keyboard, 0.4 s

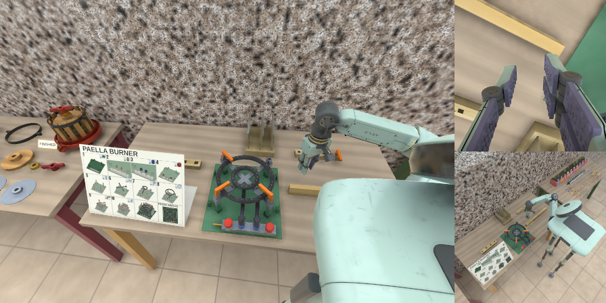R 297 628 514, 0 100 -1, -95 0 -32, 30. Base. Camera 785, -2 72 70, 100 3 0

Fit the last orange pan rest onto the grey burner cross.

> d75 f17 w54 e9
